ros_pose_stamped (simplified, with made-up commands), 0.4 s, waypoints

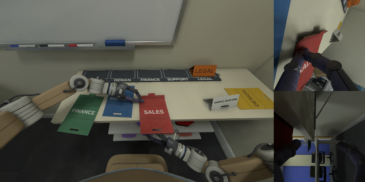R 281 -57 703, 51 86 -1, -2 0 -100, 68, tips 0 -43 146, 0 42 147. L 439 -29 802, 3 -93 -38, 35 -34 87, 0, tips 0 -22 139, 0 -29 157. Base. Head 0 50. Camera 112 0 1238, 64 0 -77, 0 -100 0
right_pose: {position: {x: 0.2812, y: -0.0570, z: 0.7027}, orientation: {x: -0.684, y: 0.194, z: -0.177, w: 0.680}}
right_gripper: {position: 0.0680}
right_thumb: {thumb_x: 0.0000, thumb_y: -0.0426, thumb_z: 0.1460}
right_index: {index_x: 0.0000, index_y: 0.0420, index_z: 0.1466}
left_pose: {position: {x: 0.4386, y: -0.0286, z: 0.8018}, orientation: {x: 0.815, y: 0.155, z: -0.088, w: 0.552}}
left_gripper: {position: 0.0000}
left_thumb: {thumb_x: 0.0000, thumb_y: -0.0215, thumb_z: 0.1388}
left_index: {index_x: 0.0000, index_y: -0.0286, index_z: 0.1572}
base: {forward: 0.0000, left: 0.0000, turn_left: 0.000}
head: {pan: -0.002, tilt: 0.874}

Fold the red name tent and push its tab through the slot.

right_pose: {position: {x: 0.2842, y: -0.0562, z: 0.7874}, orientation: {x: -0.701, y: 0.263, z: -0.104, w: 0.655}}
right_gripper: {position: 0.0698}
right_thumb: {thumb_x: 0.0000, thumb_y: -0.0431, thumb_z: 0.1460}
right_index: {index_x: 0.0000, index_y: 0.0428, index_z: 0.1466}
left_pose: {position: {x: 0.4378, y: -0.0283, z: 0.7936}, orientation: {x: 0.814, y: 0.156, z: -0.088, w: 0.552}}
left_thumb: {thumb_x: 0.0000, thumb_y: -0.0318, thumb_z: 0.1288}
left_index: {index_x: 0.0000, index_y: -0.0121, index_z: 0.1554}
head: {pan: -0.003, tilt: 0.874}
